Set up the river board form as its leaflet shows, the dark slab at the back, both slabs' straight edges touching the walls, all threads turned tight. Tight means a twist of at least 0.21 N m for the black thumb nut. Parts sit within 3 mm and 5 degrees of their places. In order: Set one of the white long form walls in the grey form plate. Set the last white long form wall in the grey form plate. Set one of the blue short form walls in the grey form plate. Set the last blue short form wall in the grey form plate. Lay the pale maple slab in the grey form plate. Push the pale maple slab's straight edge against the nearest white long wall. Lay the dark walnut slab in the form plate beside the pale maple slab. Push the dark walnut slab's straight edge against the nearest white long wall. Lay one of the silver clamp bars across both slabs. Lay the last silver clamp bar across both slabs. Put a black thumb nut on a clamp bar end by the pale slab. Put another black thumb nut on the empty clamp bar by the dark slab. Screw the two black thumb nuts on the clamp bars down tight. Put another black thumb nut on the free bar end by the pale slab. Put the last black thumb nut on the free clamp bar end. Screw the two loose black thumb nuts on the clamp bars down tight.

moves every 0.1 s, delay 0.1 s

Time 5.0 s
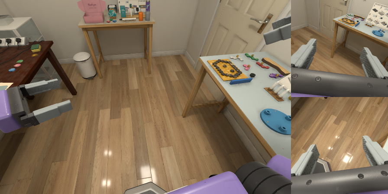C549 R581535333448570550569500572094e626571266 L441564305575520563564502424094e366577200 E484549

B493499540
R501500500 B495499533
R501500500 L501500501 B496499526
B497499519
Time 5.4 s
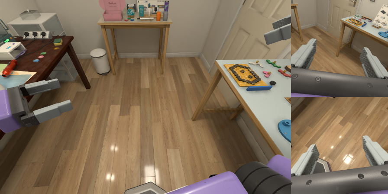C549 R582535333448569550569500572094e625571268 L441564305575520563564502424094e366577199 E484549

R501500500 B498499511
R501500499 B498499504
B494499501
B487499500
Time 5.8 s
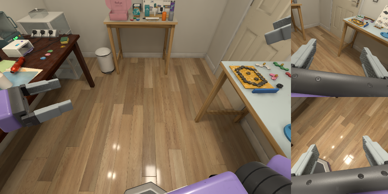C549 R582535333448569550569500572094e625571268 L441564305575520563564502424094e366577197 E484549

B478499499
B469500497
B460500495
B453500495
